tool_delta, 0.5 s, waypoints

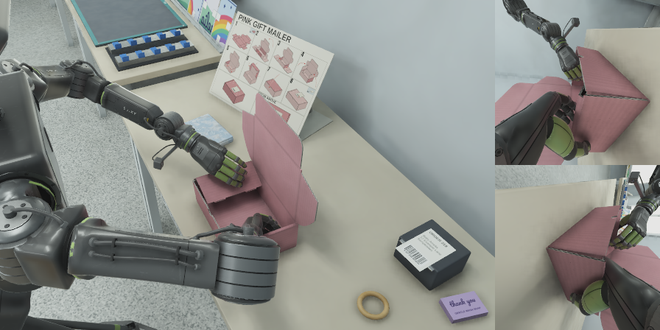R 56 900 724, 71 66 22, -42 14 90, 4, tips 13 35 123, 21 55 122, 4 54 125, -12 54 120, -27 53 108. L -40 861 928, 72 68 12, -39 26 88, 50, tips 14 -11 124, 21 -82 125, 4 -71 125, -13 -71 122, -27 -72 109. Base. Camera 1733, 0 66 75, 100 1 0

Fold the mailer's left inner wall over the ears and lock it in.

R508501504500499500496t505524490i500495498m501492496r500500500l500500500 L510516510493501503487t502490500i500504500m500503499r500501500l500499500 B500500500
